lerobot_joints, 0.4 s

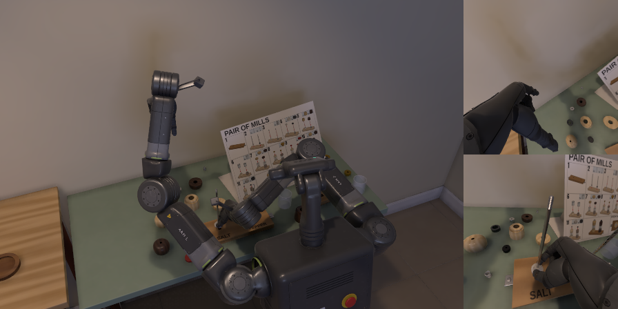R joints 121 -7 -94 111 -118 97 -24, 419 155 55, 23 42 -88, 88 -48 0, 4, tips 15 34 124, 16 60 126, 6 45 63, -10 43 56, -22 42 51. L joints 135 26 -51 55 63 -115 21, 574 255 409, 0 0 -100, -100 0 0, 72, tips 15 12 123, 16 -105 124, 6 -44 74, -10 -40 66, -21 -39 60. Torso joints 138. Base. Camera -531 452 1164, 73 -27 -63, -36 -93 -2
{"right_j1.pos": 120.7, "right_j2.pos": -6.6, "right_j3.pos": -94.2, "right_j4.pos": 111.5, "right_j5.pos": -118.1, "right_j6.pos": 97.0, "right_j7.pos": -23.6, "right_grip.pos": 4, "right_thumb_x.pos": 15.1, "right_thumb_y.pos": 33.9, "right_thumb_z.pos": 124.4, "right_index_x.pos": 15.5, "right_index_y.pos": 59.8, "right_index_z.pos": 125.8, "right_middle_x.pos": 6.5, "right_middle_y.pos": 45.0, "right_middle_z.pos": 62.6, "right_ring_x.pos": -10.2, "right_ring_y.pos": 42.8, "right_ring_z.pos": 56.0, "right_little_x.pos": -22.0, "right_little_y.pos": 41.9, "right_little_z.pos": 51.2, "left_j1.pos": 134.6, "left_j2.pos": 25.9, "left_j3.pos": -51.2, "left_j4.pos": 55.3, "left_j5.pos": 62.8, "left_j6.pos": -115.4, "left_j7.pos": 21.3, "left_grip.pos": 75, "left_thumb_x.pos": 15.1, "left_thumb_y.pos": 12.3, "left_thumb_z.pos": 123.0, "left_index_x.pos": 15.6, "left_index_y.pos": -105.5, "left_index_z.pos": 123.8, "left_middle_x.pos": 6.1, "left_middle_y.pos": -43.6, "left_middle_z.pos": 74.4, "left_ring_x.pos": -10.1, "left_ring_y.pos": -39.8, "left_ring_z.pos": 66.2, "left_little_x.pos": -21.3, "left_little_y.pos": -39.0, "left_little_z.pos": 60.1, "t1.pos": 138.5, "forward.pos": 0.0, "left.pos": 0.0, "turn_left.pos": 0.0}

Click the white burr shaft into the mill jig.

{"right_j1.pos": 120.0, "right_j2.pos": -6.3, "right_j3.pos": -93.8, "right_j4.pos": 111.7, "right_j5.pos": -118.5, "right_j6.pos": 97.6, "right_j7.pos": -24.0, "right_grip.pos": 0, "right_thumb_x.pos": 16.1, "right_thumb_y.pos": 48.1, "right_thumb_z.pos": 120.0, "right_index_x.pos": 18.2, "right_index_y.pos": 43.7, "right_index_z.pos": 120.0, "right_middle_x.pos": 6.4, "right_middle_y.pos": 45.0, "right_middle_z.pos": 62.5, "right_ring_x.pos": -10.3, "right_ring_y.pos": 43.0, "right_ring_z.pos": 55.7, "right_little_x.pos": -21.5, "right_little_y.pos": 41.8, "right_little_z.pos": 51.4, "left_j1.pos": 134.6, "left_j2.pos": 25.9, "left_j3.pos": -51.2, "left_j4.pos": 55.4, "left_j5.pos": 62.9, "left_j6.pos": -115.4, "left_j7.pos": 21.3, "left_grip.pos": 75, "left_thumb_x.pos": 15.0, "left_thumb_y.pos": 12.0, "left_thumb_z.pos": 123.1, "left_index_x.pos": 15.7, "left_index_y.pos": -105.7, "left_index_z.pos": 124.2, "left_middle_x.pos": 6.1, "left_middle_y.pos": -43.6, "left_middle_z.pos": 74.3, "left_ring_x.pos": -10.1, "left_ring_y.pos": -39.8, "left_ring_z.pos": 66.2, "left_little_x.pos": -21.6, "left_little_y.pos": -38.3, "left_little_z.pos": 60.5, "t1.pos": 138.5, "forward.pos": 0.0, "left.pos": -0.1, "turn_left.pos": 0.0}
